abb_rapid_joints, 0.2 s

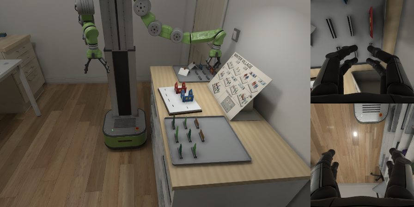R joints -14 -49 89 78 105 164 29, 367 -124 1006, 0 0 -100, 0 100 0, 126, tips 18 -74 147, 18 74 147, -18 74 147, -18 -74 147. L joints 76 35 28 38 135 126 -39, 222 752 950, 0 0 -100, 15 99 0, 22, tips 18 19 147, 18 -19 146, -18 -19 147, -18 19 146. Torso joints 774. Base. Camera 1531 128 1524, -82 10 -57, 11 99 3
T_ROB_R: MoveAbsJ [-13.9,-49.2,89.4,78.0,105.3,164.5,29.2], vmax, fine, tool0;
T_ROB_R: g_MoveTo 126.1;
T_ROB_R: Set_thumb [18.4,-73.8,146.7];
T_ROB_R: Set_index [18.4,73.6,146.7];
T_ROB_R: Set_middle [-18.4,73.6,146.7];
T_ROB_R: Set_ring [-18.4,-73.6,146.7];
T_ROB_L: MoveAbsJ [75.6,35.4,27.6,38.0,135.3,126.0,-38.6], vmax, fine, tool0;
T_ROB_L: g_MoveTo 22.2;
T_ROB_L: Set_thumb [18.0,19.4,146.6];
T_ROB_L: Set_index [18.4,-18.8,146.4];
T_ROB_L: Set_middle [-18.4,-18.8,146.7];
T_ROB_L: Set_ring [-18.4,18.7,146.0];
Set_torso [774.5];
Set_base [0.0,0.0,0.0];

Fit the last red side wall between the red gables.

T_ROB_R: MoveAbsJ [-13.9,-49.2,89.4,77.9,105.3,164.5,29.2], vmax, fine, tool0;
T_ROB_L: MoveAbsJ [79.0,41.9,20.9,35.0,138.9,120.4,-33.2], vmax, fine, tool0;
T_ROB_L: g_MoveTo 22.4;
T_ROB_L: Set_thumb [18.0,19.3,146.6];
T_ROB_L: Set_index [18.4,-19.2,147.0];
T_ROB_L: Set_middle [-18.4,-18.4,146.6];
